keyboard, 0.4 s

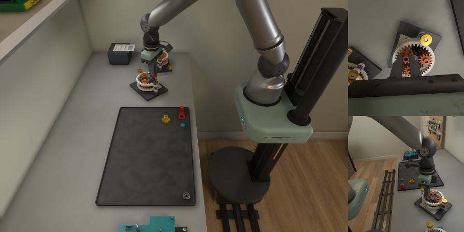R -93 566 858, 0 100 0, -43 0 -90, 13. Base. Camera 662, 0 71 71, 100 -1 0

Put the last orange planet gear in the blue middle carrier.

> f2 s1 q1 x7
